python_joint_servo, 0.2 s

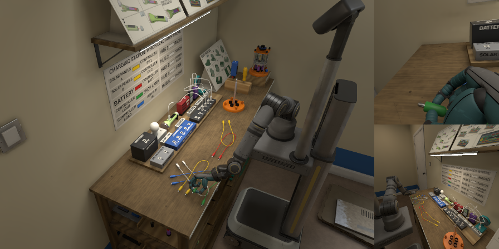R joints -80 52 -9 95 63 -33 35, 319 538 61, 15 76 -63, 98 -19 0, 3, tips 14 27 91, 15 46 92, 6 38 52. Torso joints 572. Base. Camera -6 1222 1002, 37 -71 -60, -89 -46 0
arm.servo_j([-1.401, 0.907, -0.163, 1.660, 1.092, -0.572, 0.609])
arm.gripper.move(0.003)
arm.move_thumb(0.014, 0.027, 0.091)
arm.move_index(0.015, 0.046, 0.092)
arm.move_middle(0.006, 0.038, 0.052)
torso.move(0.572)
base.move(0.000, 0.000, 0.000)

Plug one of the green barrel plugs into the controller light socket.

arm.servo_j([-1.402, 0.906, -0.163, 1.661, 1.093, -0.572, 0.607])
arm.gripper.move(0.000)
arm.move_thumb(0.015, 0.034, 0.088)
arm.move_index(0.017, 0.040, 0.089)
